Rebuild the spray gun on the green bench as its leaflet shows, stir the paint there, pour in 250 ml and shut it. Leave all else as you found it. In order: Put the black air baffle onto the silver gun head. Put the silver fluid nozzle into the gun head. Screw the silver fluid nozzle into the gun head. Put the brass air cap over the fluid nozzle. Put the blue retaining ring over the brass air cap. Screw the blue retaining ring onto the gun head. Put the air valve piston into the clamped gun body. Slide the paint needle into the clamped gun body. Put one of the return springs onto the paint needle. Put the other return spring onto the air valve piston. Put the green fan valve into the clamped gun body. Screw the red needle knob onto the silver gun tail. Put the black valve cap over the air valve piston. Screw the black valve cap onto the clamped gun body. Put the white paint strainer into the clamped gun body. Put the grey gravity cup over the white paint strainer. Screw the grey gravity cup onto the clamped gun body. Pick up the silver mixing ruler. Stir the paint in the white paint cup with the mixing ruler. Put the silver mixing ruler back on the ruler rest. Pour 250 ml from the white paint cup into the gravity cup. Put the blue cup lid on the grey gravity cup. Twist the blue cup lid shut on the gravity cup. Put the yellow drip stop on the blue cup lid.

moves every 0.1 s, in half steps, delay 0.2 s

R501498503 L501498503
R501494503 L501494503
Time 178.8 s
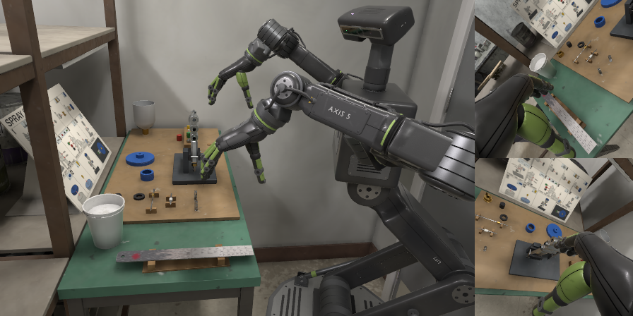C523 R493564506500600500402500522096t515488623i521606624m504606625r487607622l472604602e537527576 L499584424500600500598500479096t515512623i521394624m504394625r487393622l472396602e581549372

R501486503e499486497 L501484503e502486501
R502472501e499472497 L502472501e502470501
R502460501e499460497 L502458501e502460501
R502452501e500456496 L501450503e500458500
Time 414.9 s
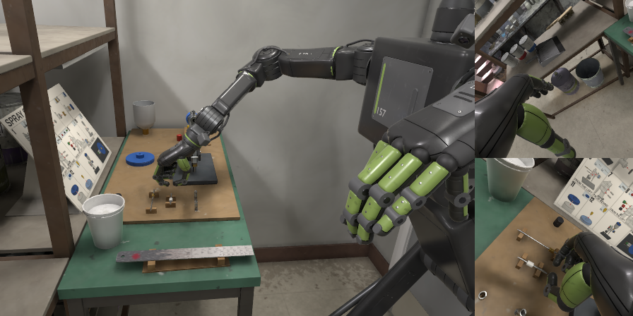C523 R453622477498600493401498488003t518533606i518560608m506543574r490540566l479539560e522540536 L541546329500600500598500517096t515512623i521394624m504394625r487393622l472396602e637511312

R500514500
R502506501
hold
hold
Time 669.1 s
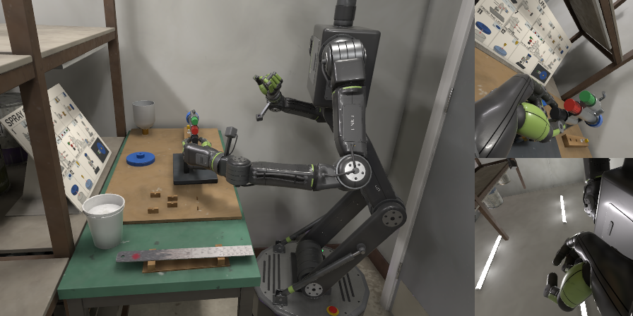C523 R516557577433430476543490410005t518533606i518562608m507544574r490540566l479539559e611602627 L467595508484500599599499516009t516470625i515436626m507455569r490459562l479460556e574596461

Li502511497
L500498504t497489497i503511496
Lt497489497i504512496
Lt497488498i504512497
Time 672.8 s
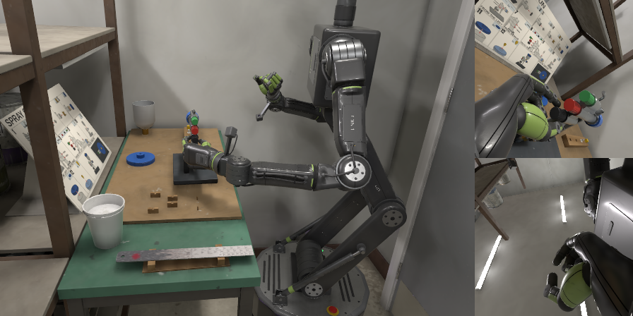C523 R516557577433430476543490410005t518533606i518562608m507544574r490540566l479539559e611602627 L467595508484500599599499516012t511472625i519434626m507455569r490459562l479460556e574596461

Lt501488497i502513497
Lt498490498
Lt497490497
Lt496489497i502511497
Li504512497
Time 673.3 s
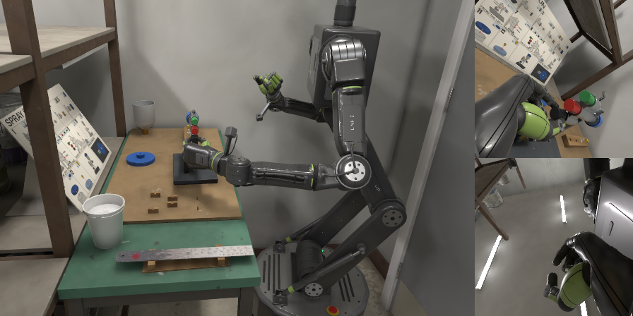C523 R516557577433430476543490410005t518533606i518562608m507544574r490540566l479539559e611602627 L467595508484500599599499516007t516469625i516438626m507455569r490459562l479460556e574596461

Lt497488498
Lt497487498i504513497
Lt498486498i503513496
Lt500486498i502513496
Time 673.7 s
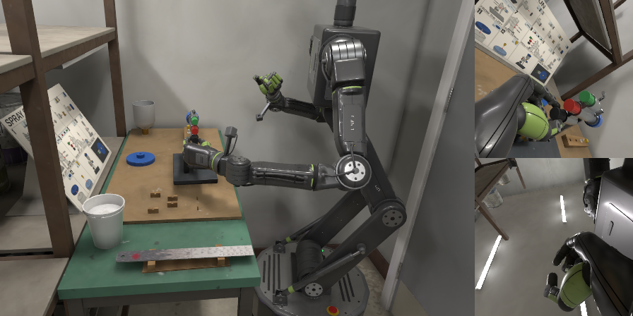C523 R516557577433430476543490410005t518533606i518562608m507544574r490540566l479539559e611602627 L467595508484500599599499516006t510468624i520439626m507455569r490459562l479460556e574596461

Li500513496
Lt496500500i502501500
Lt495502500i504498500
Lt496504500i502497500
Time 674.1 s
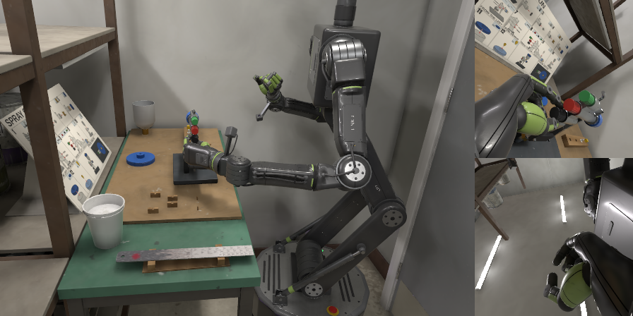C523 R516557577433430476543490410005t518533606i518562608m507544574r490540566l479539559e611602627 L467595508484500599599499516000t504464625i526442626m507455569r490459562l479460556e574596461

Lt503506500i498495500
Lt510508500i491493500
Lt514507500i486494500
Lt512503500i489498500
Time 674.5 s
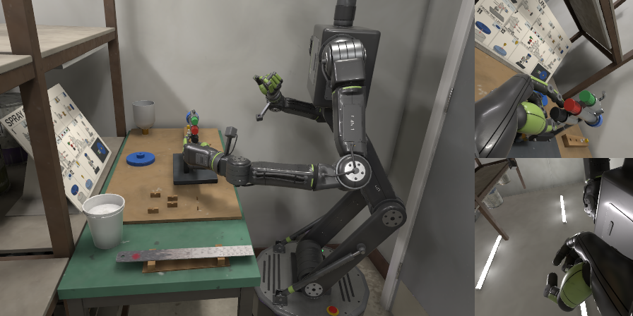C523 R516557577433430476543490410005t518533606i518562608m507544574r490540566l479539559e611602627 L467595508484500599599499516005t501467625i529439626m507455569r490459562l479460556e574596461

Lt507497499i495503499
Lt503491498i500510498
Lt501487498i502513498
Lt498489498
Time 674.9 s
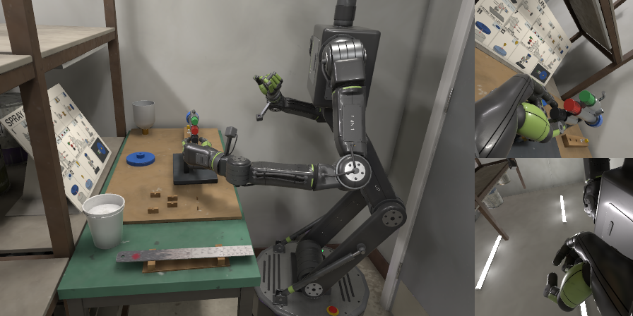C523 R516557577433430476543490410005t518533606i518562608m507544574r490540566l479539559e611602627 L467595508484500599599499516012t516472625i515435626m507455569r490459562l479460556e574596461

Lt497490498
Li502511496
Lt497489497i503512496
Lt497488497i504512496
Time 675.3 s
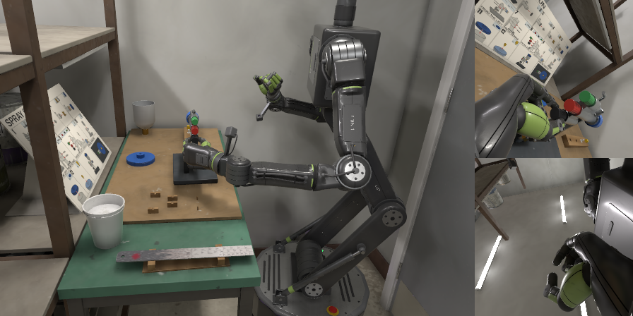C523 R516557577433430476543490410005t518533606i518562608m507544574r490540566l479539559e611602627 L467595508484500599599499516007t515469625i516438626m507455569r490459562l479460556e574596461

Lt497487498i505512497
Lt498486498i504513497
Lt499486498i502513497
Li500513496
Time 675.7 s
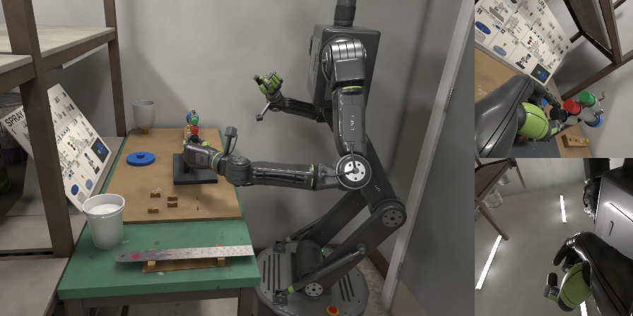C523 R516557577433430476543490410005t518533606i518562608m507544574r490540566l479539559e611602627 L467595508484500599599499516005t509467625i521439626m507455569r490459562l479460556e574596461

Lt496498500i502502500
Lt495501500i503499500
Lt495502500i503498500
Lt500505500i500496499
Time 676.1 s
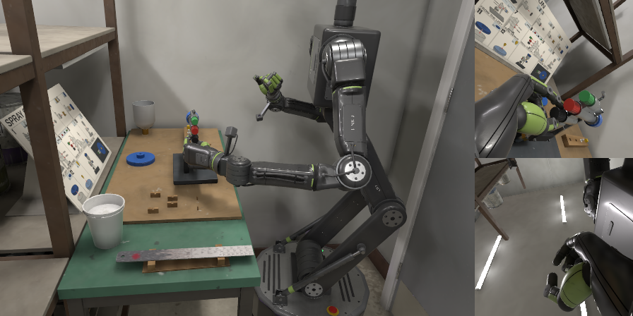C523 R516557577433430476543490410005t518533606i518562608m507544574r490540566l479539559e611602627 L467595508484500599599499516000t503464625i527442626m507455569r490459562l479460556e574596461

Lt507507500i494494500
Lt513508500i488493500
Lt514506500i488495500
Lt509500499i492501499
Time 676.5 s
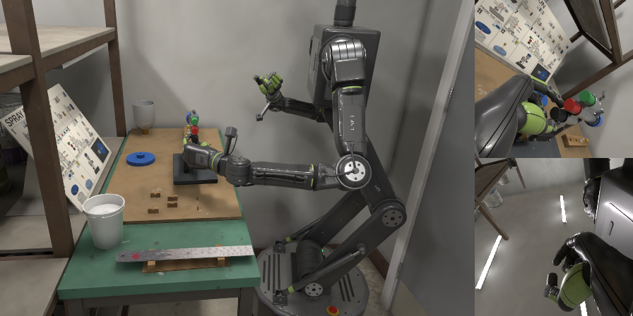C523 R516557577433430476543490410005t518533606i518562608m507544574r490540566l479539559e611602627 L467595508484500599599499516006t502468625i527438626m507455569r490459562l479460556e574596461

Lt504493499i497507499
Lt501488498i501512498
Lt498489498i502512498
hold
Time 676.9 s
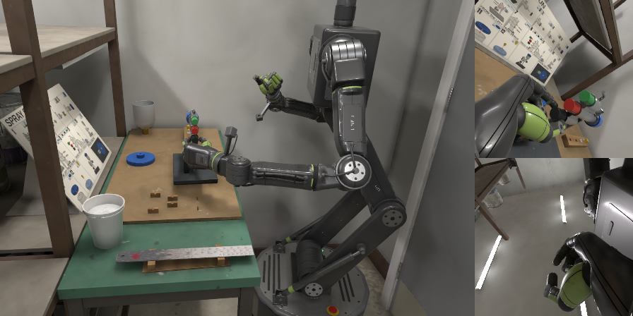C523 R516557577433430476543490410005t518533606i518562608m507544574r490540566l479539559e611602627 L467595508484500599599499516010t516471625i515436626m507455569r490459562l479460556e574596461

Lt497490497i502511497
Lt497489497i503511496
Lt497488497i504512496
Lt497488498i504512497
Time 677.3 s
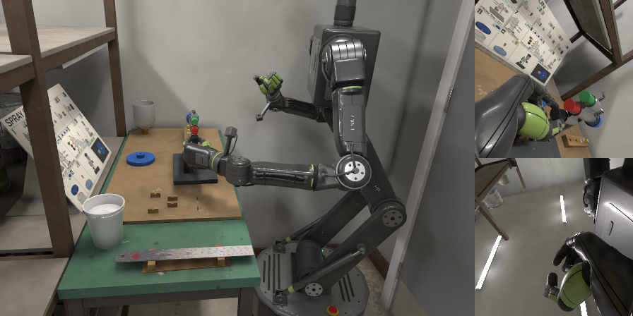C523 R516557577433430476543490410005t518533606i518562608m507544574r490540566l479539559e611602627 L467595508484500599599499516007t514469625i516438626m507455569r490459562l479460556e574596461

Lt498487498i504513497
Lt499487498i503513497
Lt501487498i502513496
Lt497498500i503503499
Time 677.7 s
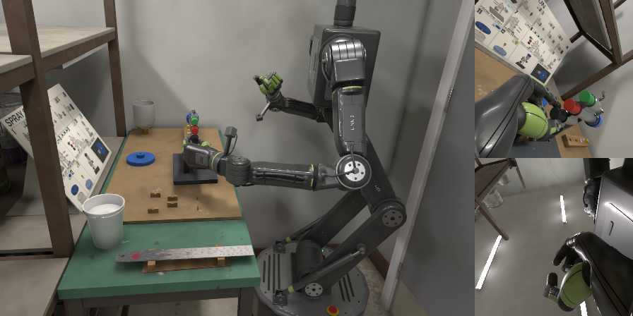C523 R516557577433430476543490410005t518533606i518562608m507544574r490540566l479539559e611602627 L467595508484500599599499516004t507466625i522439626m507455569r490459562l479460556e574596461

Lt496500500i503501499
Lt496502500i504498500
Lt498503500i501497500
Lt504506500i496494500
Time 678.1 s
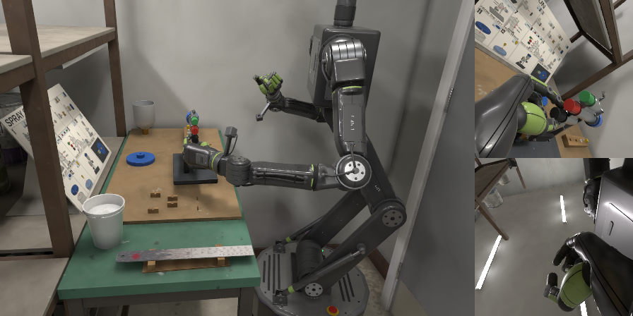C523 R516557577433430476543490410005t518533606i518562608m507544574r490540566l479539559e611602627 L467595508484500599599499516001t502464625i528442626m507455569r490459562l479460556e574596461

Lt511508500i490493500
Lt514507500i486495500
Lt511503500i490499500
Lt506496499i496505499
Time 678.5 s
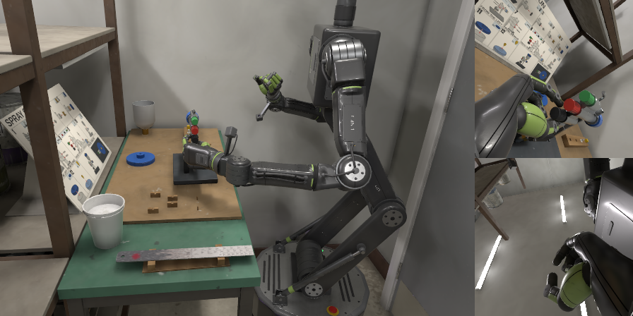C523 R516557577433430476543490410005t518533606i518562608m507544574r490540566l479539559e611602627 L467595508484500599599499516009t505469625i524436626m507455569r490459562l479460556e574596461

Lt502490498i500511498
Lt501487498i502513498
Lt498490498
Lt497490498i502511497
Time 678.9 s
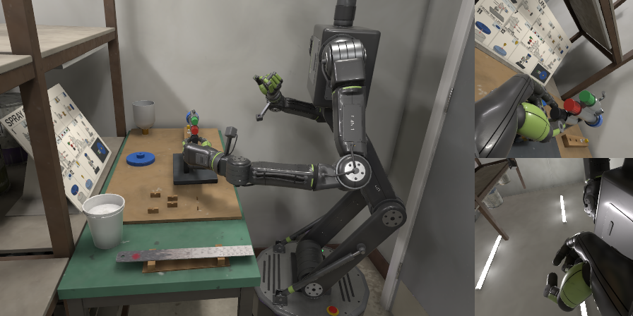C523 R516557577433430476543490410005t518533606i518562608m507544574r490540566l479539559e611602627 L467595508484500599599499516008t516469624i515437625m507455569r490459562l479460556e574596461

Li503511497
Lt497489497i504512496
Lt497488497i505512496
Lt497487498
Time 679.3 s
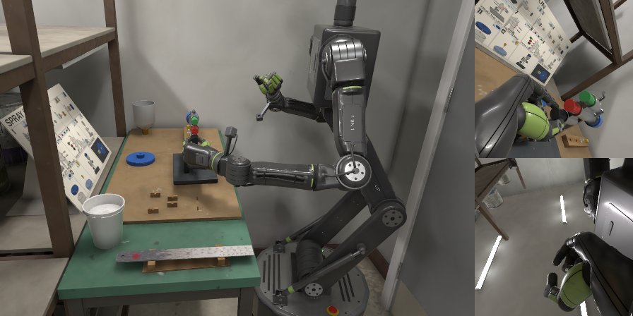C523 R516557577433430476543490410005t518533606i518562608m507544574r490540566l479539559e611602627 L467595508484500599599499516007t513469625i516438626m507455569r490459562l479460556e574596461

Lt498486499i502513497
Li501513497
Lt501487498
Lt496499499i503502499
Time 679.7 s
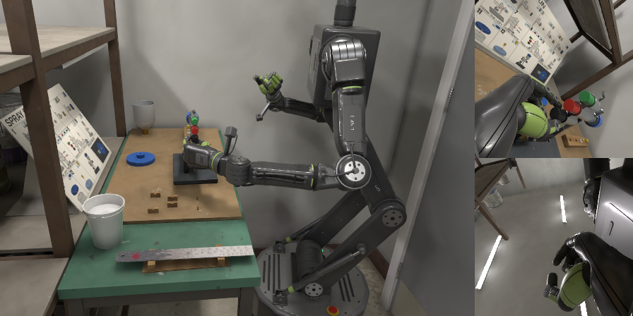C523 R516557577433430476543490410005t518533606i518562608m507544574r490540566l479539559e611602627 L467595508484500599599499516004t507466625i523440626m507455569r490459562l479460556e574596461

Lt495502499i504500499
Lt496503500i504498500
Lt501505500i499496500
Lt508507500i492493500
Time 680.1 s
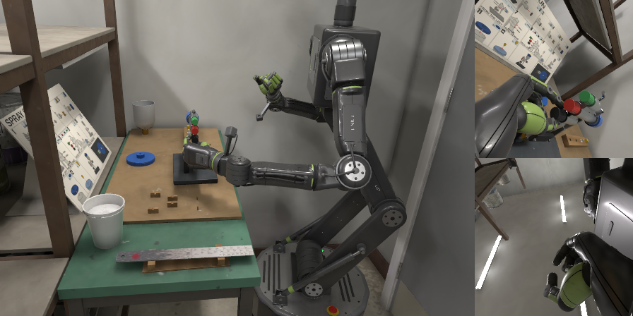C523 R516557577433430476543490410005t518533606i518562608m507544574r490540566l479539559e611602627 L467595508484500599599499516001t502464625i528441626m507455569r490459562l479460556e574596461

L499498502t514507500i487494500
Lt513505500i488496500
Lt508499499i494502499
Lt503492499i499508499
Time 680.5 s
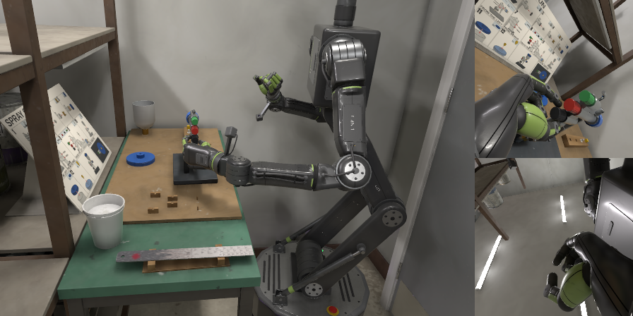C523 R516557577433430476543490410005t518533606i518562608m507544574r490540566l479539559e611602627 L467595508484500599599499516009t505470625i524436626m507455569r490459562l479460556e574596461

Lt501488498i501513498
Lt498489498i501512498
Li502511497
Lt498489498
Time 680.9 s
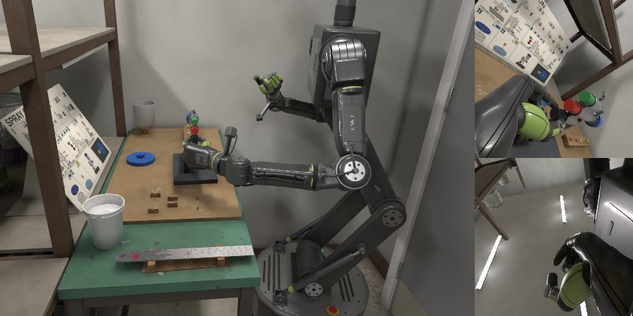C523 R516557577433430476543490410005t518533606i518562608m507544574r490540566l479539559e611602627 L467595508484500599599499516008t516469625i515437626m507455569r490459562l479460556e574597461

Lt497489497i504511496
Lt496488497i504511496
Lt496487498i505512497
Lt497486498i504513497
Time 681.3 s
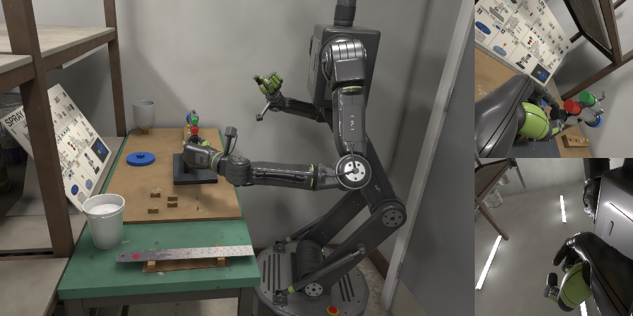C523 R516557577433430476543490410005t518533606i518562608m507544574r490540566l479539559e611602627 L467595508484500599599499516007t514469625i517438626m507455569r490459562l479460556e574596461

Li502513497
Lt501487498i500513497
Lt497498500i502503500
Lt496500500i504500500
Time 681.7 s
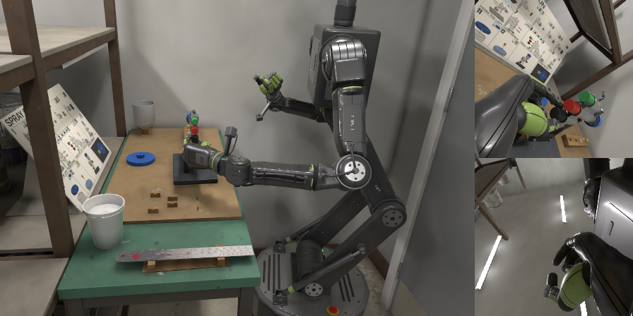C523 R516557577433430476543490410005t518533606i518562608m507544574r490540566l479539559e611602627 L467595508484500599599499516002t505465625i525441626m507455569r490459562l479460556e574596461

Lt495502500i504498499
Lt499504500i501497499
Lt505506500i495494500
Lt512507500i489493500
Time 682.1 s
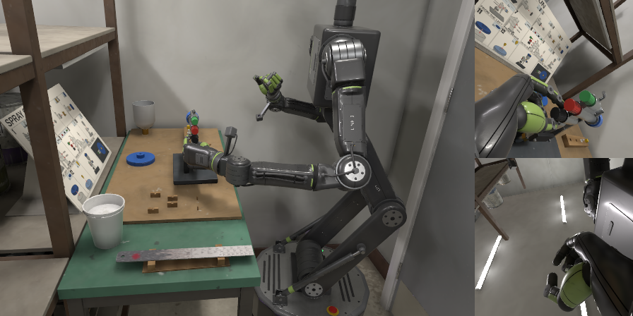C523 R516557577433430476543490410005t518533606i518562608m507544574r490540566l479539559e611602627 L467595508484500599599499516002t500466625i529441626m507455569r490459562l479460556e574596461

Lt514506500i487495500
Lt510501499i491499499
Lt505495498i497506499
Lt502489498i501511498
